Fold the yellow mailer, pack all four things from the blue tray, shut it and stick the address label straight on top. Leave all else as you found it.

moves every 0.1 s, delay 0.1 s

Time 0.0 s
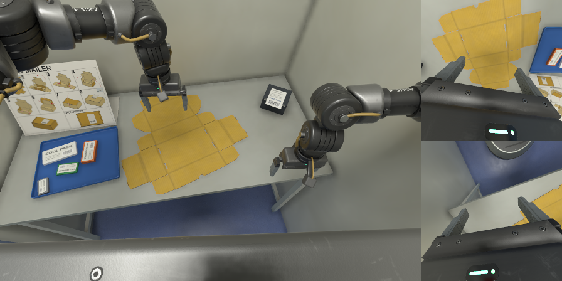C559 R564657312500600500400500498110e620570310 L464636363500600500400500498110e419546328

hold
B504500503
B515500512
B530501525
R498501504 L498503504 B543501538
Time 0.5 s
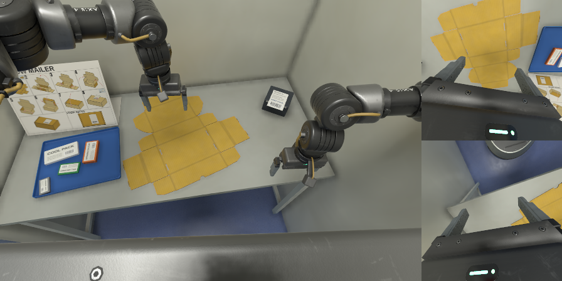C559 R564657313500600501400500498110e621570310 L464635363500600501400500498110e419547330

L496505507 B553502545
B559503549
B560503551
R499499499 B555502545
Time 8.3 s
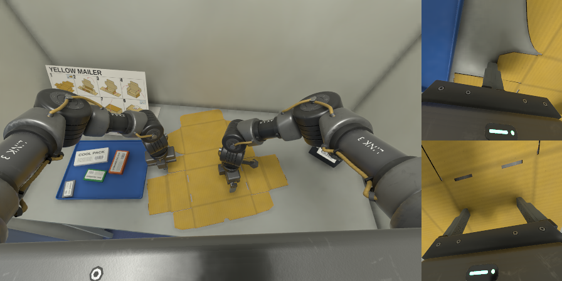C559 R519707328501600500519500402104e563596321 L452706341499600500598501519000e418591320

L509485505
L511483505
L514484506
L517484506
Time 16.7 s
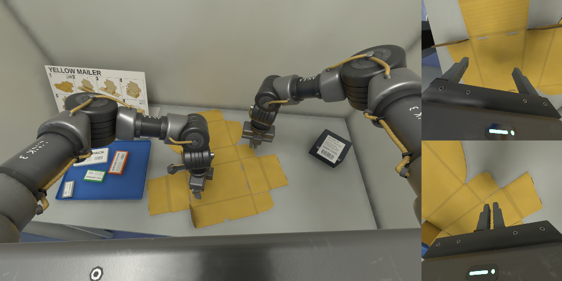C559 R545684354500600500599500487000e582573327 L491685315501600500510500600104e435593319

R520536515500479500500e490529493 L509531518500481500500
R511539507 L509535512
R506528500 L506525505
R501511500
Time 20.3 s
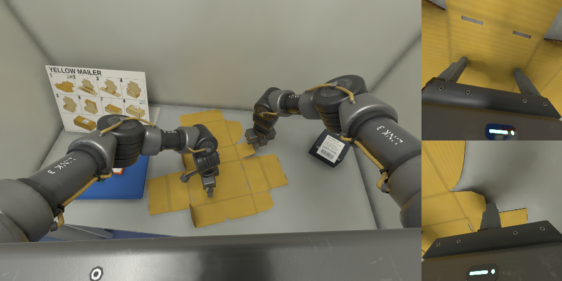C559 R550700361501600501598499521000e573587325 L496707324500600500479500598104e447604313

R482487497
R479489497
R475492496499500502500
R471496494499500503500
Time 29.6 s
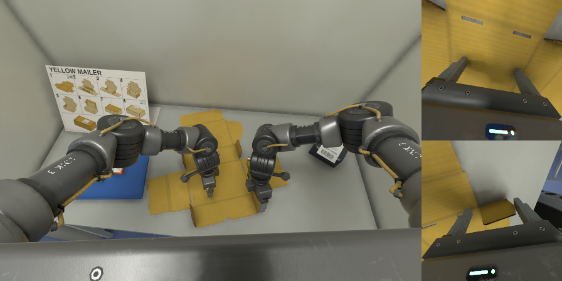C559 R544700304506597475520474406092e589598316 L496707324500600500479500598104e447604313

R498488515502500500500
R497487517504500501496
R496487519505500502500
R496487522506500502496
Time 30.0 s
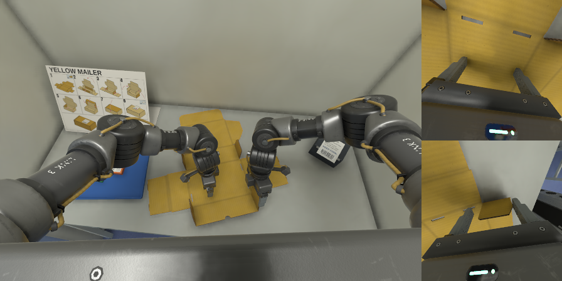C559 R543695308505597477521476405086e589595318 L496707324500600500479500598103e447604313

R496489523507500502500
R495492524508500502496
R495494526509501502500
R495495526509501502496
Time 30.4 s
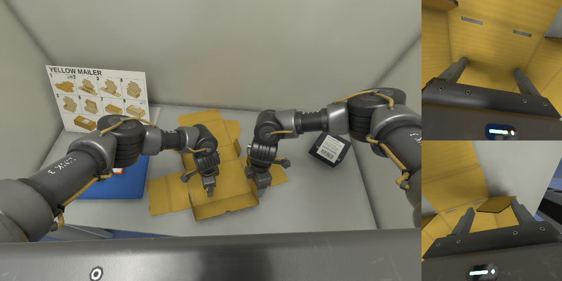C559 R541690315503599485521485403080e590591319 L496707324500600500479500598103e447604313

R495498524508500502500e500494503
R495501523507500502500e498495503
R496504522507500502500
R496507520506500501500
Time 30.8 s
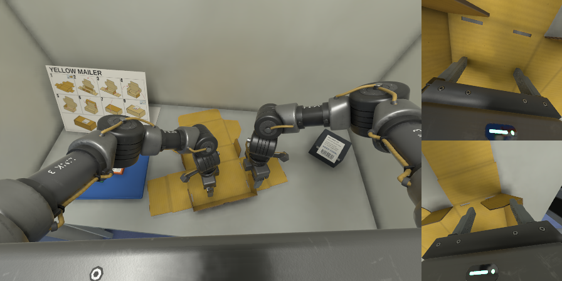C559 R540688323501600493521493402076e590588321 L496707324500600500479500598103e447604313

R497509518506500501500
R498510515505500501500
R499511512
R500512509 L499510499500500500484
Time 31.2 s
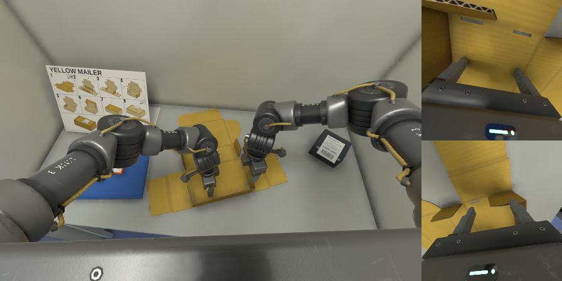C559 R538689329500600499521498402076e590588321 L497707324500600500479500598103e447604313

R500511505 L500497498
R501510502 L501481498500500500460
L504460498e490478515
L506448494500500500474
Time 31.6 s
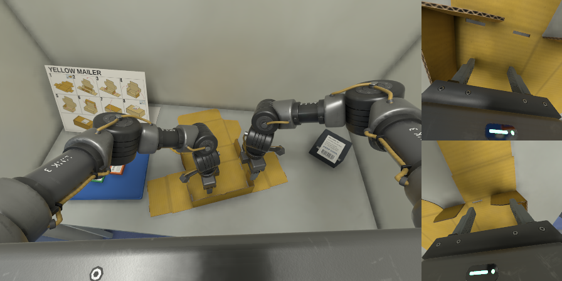C559 R538689330500600498521497402076e588588320 L497702322500600500479500598066e445603312

L510452481
L514463468500500500492e509479511
L516482457e520482507
L513502456499500501497e523496499
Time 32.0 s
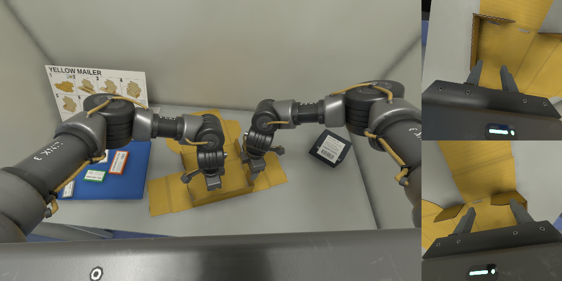C559 R538689330501600498521498402076e588588321 L501684313501600501479499598039e444593319

L509520468499500501500e516512491
L504530485499500500464
L500523497500500500500
L500510500
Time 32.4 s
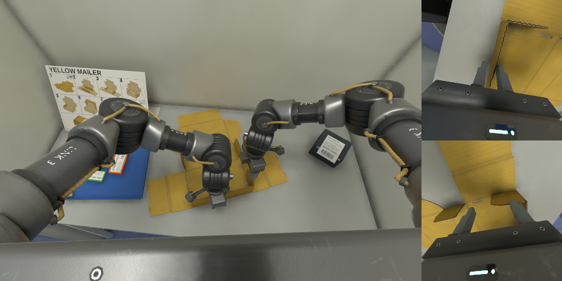C559 R537689331500600498521498402076e588588321 L503692302500600500478500598015e450595317

hold
hold
hold
hold
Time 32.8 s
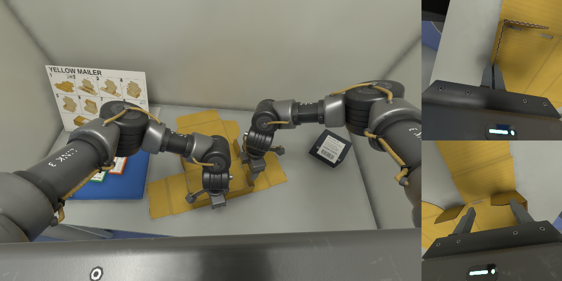C559 R538689330500600497521497402076e588588321 L503693302500600500476500597003e450597316

L501505499
L502508499
L502509499
hold
hold
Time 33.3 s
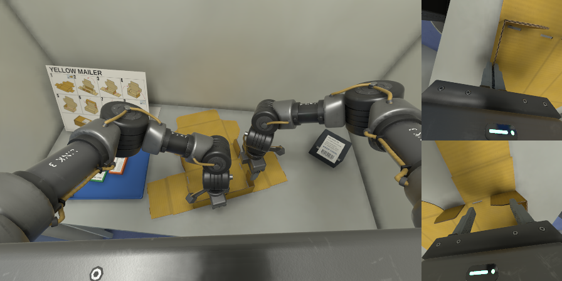C559 R538689331501600498521498402076e588588321 L504693303500600501476499597003e451597316

R500493507503500501500 L501509500
R498480516505500501511
R492479539511500503500
R488491556516500504520
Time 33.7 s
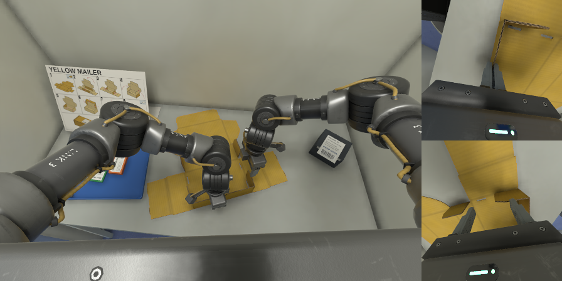C559 R537684334500600502521502402077e589586322 L503693302500600501476499597003e450597316

R486506564518500504500e490501502
R487518559516500504500e485508500
R492538537510500502500e482521495
R498551514505500501500e483532489
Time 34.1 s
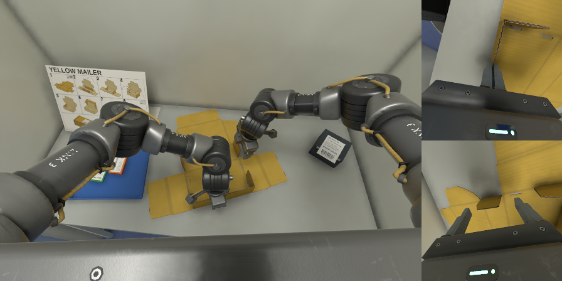C559 R532688357495597523520524405096e585585323 L503693302500600501476499597003e450597316

R502541497e491526490
R503516492501499501496
R503498491
R503491490499500500493
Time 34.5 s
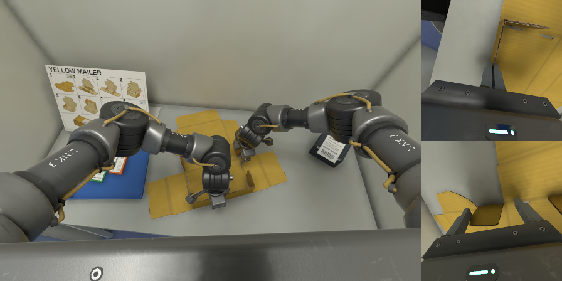C559 R533699357494596526520526406092e581594320 L503693302500600501476499597003e450597316

R502488490497500499500
R503488489496500499497
R503488488495500499500
R504489486495500499496
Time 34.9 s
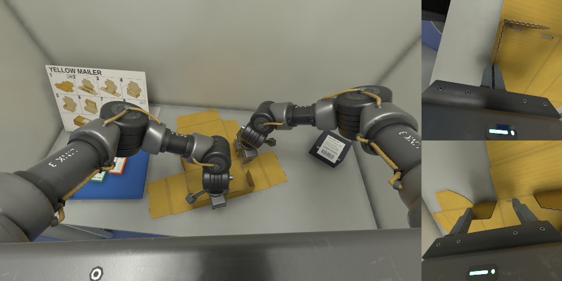C559 R533694352495597522521523405086e585591320 L503693302500600501476499597003e451597316

R505490484494500499500
R506491483493500499497
R505493483492500498500
R504496483492500498497
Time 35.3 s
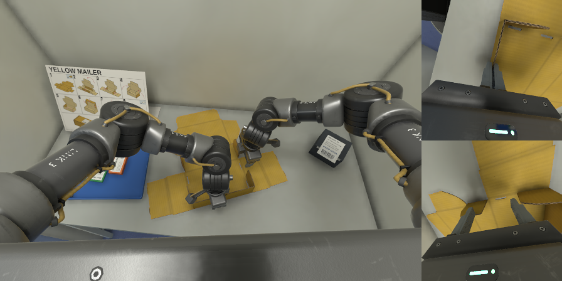C559 R535690345497599514521515403079e588588321 L503693302500600501476499597003e450597316

R504498484493500498500
R504500484494500499500
R505502485495500499500
R505503485495500499500
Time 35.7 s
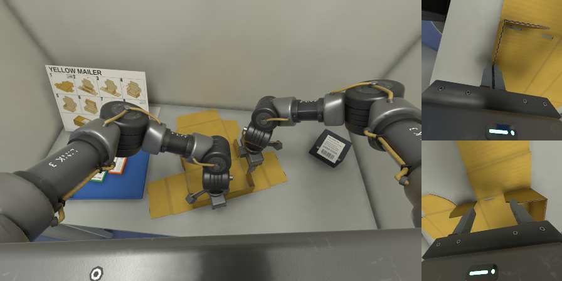C559 R536689338499600506521506402076e588588321 L503693302500600501476499597003e451597316

R504505486495500499500
R503506487e500501499
R504507488
R504508489
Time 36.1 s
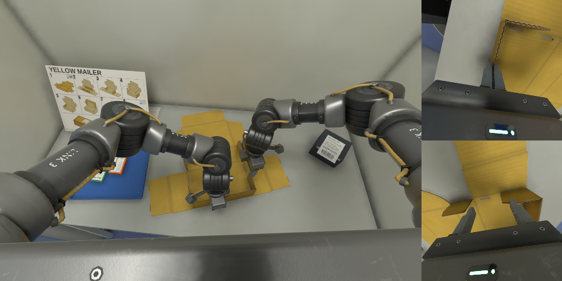C559 R537689333500600502521502402075e588588321 L504693301500600500480500598002e451597316

R503511491
R503514493
hold
hold
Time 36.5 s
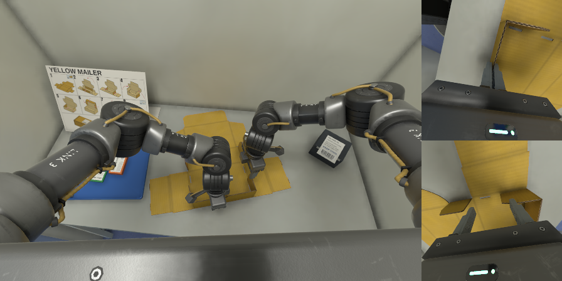C559 R538690332500600501521501402075e589589320 L504693301501600499481501598002e451597316

R503512493
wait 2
L500505504501497501528
L500502504
L500499504
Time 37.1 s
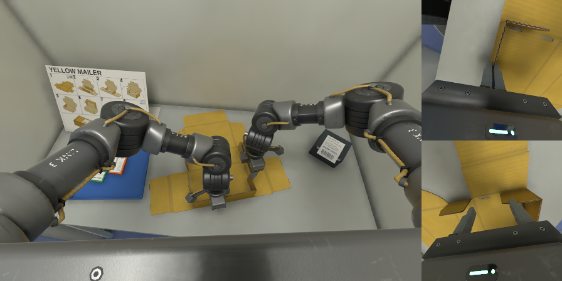C559 R538690332500600500521500402075e588589320 L504693301501600499481501598002e451597316

R503511494500500500500 L499494502501498501533
L495480499
L488470499501501500500
L475473500501512500494
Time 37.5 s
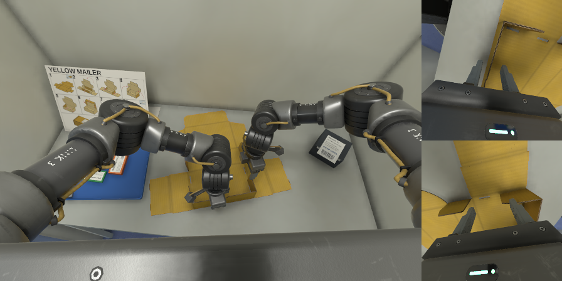C559 R537690331500600498521498402075e588589320 L503690301500600500479500598040e449595316

L464483499500525500486e469480513
L456491500499533501500
L453495501499536501488
L452497501500536500500
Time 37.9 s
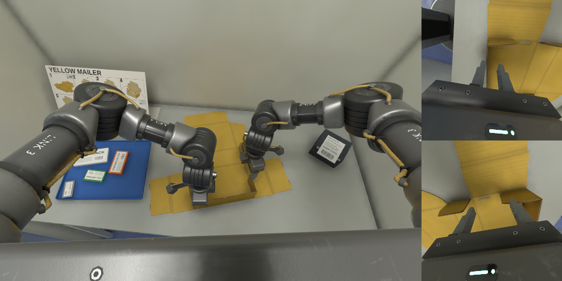C559 R538691331500600498521498402076e588589320 L490682301500600500508500600026e438588321

L452498501500536500494
L452499502500536500500
L453500503500536500496
L453501504500535500500e456485495
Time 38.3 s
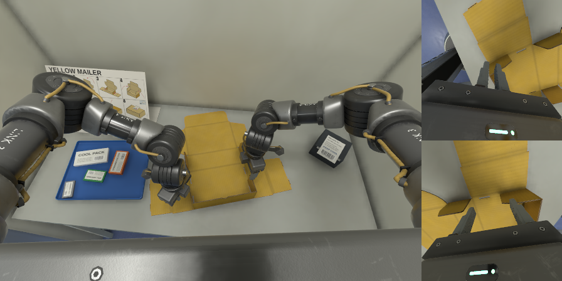C559 R538691331500600498521498402076e588589320 L470681302500600500555500583013e420583322

L453502504499535501492
L455503505500535501500e455494486
L456507503500534500500e451503478
L460519501500526500500
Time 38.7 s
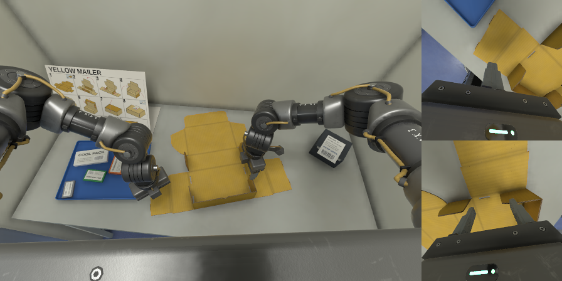C559 R538690331500600498521498402076e588589320 L451681304500600500588500547000e402578319

L464532500500518500500e467518475
L474540499500509500500e476528474
L483538498e486528478
L492524498
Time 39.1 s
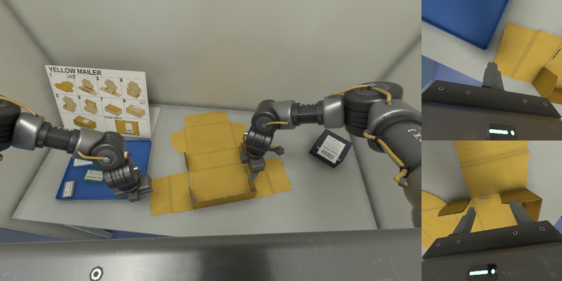C559 R538690331500600498521498402076e588589320 L437692305500600500598500521000e387585310

hold
L501501500
L501500500
hold
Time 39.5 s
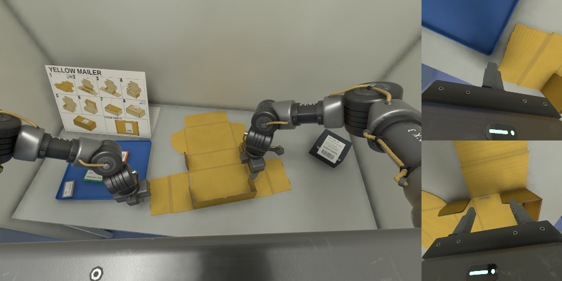C559 R538690331500600498521498402076e588589320 L434698304500600500598500521000e386589307

L505491502500495499510
L512475504500487497507
L522462505500478495512
L533457504500472494500
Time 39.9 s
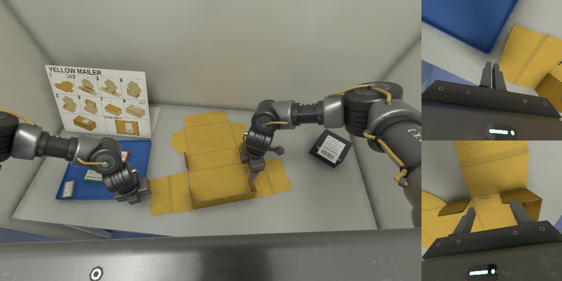C559 R538690331500600498521498402076e588589320 L436694305502600500596498529010e385587307

L545463501499468493515
L557477497498468493500e530502518
L563489493497469492507e539511517
L566493491496469492500
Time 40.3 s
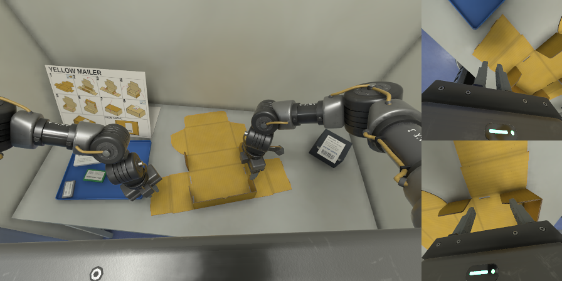C559 R538690331500600498521498402075e588589320 L452680305511599502575490565019e390584311

L566494492496469492506
L565496494495469492500
L565498497494469492505
L565500500494469492500e545519502
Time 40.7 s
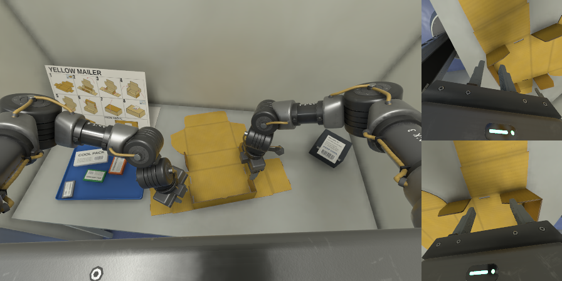C559 R538690331500600498521498402075e588589320 L479678301521598503540488591032e408591316

L565502503494470492500e544519499
L565503503493470491500e542519496
L558513504493475492500
L545531504496485495500
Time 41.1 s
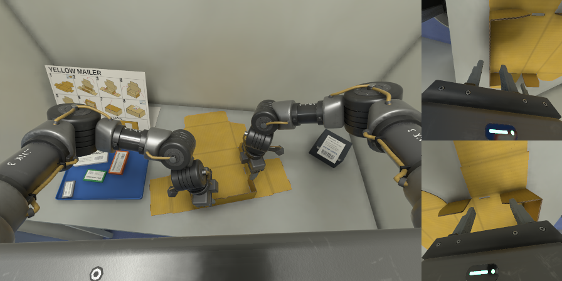C559 R538690331500600498521498402076e588589320 L505678301530595505497495600037e426599316

L531545504498493498493
L520547504500498499500
L512534503501500499463e512514488
L505518502
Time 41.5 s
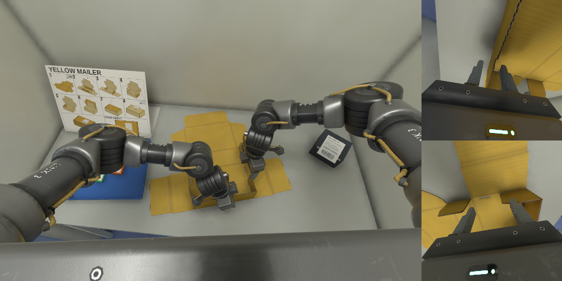C559 R538690331500600498521498402076e588588320 L520693302533594505482501598032e437609309

hold
hold
hold
hold
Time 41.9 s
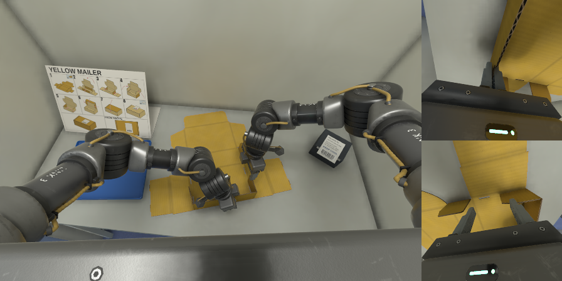C559 R538691331500600497521498402076e588589320 L521697303534594505483501599003e438611308

L499503500
L499505500
R502506499503501500500 L499508500
R501500502503503500500 L499510501
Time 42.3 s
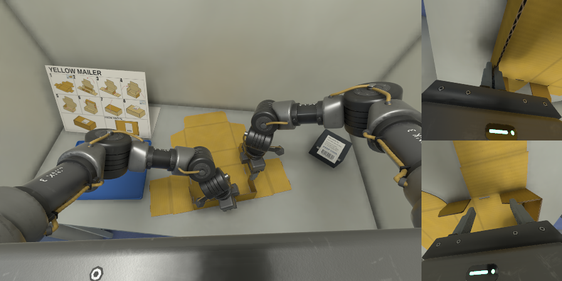C559 R538691331500600497521497402076e588589320 L521697303534594505483501599003e438611308

R500490510505504501506 L498511501
R499478522508503502500
R497476538512501503516
R495488552516500503500
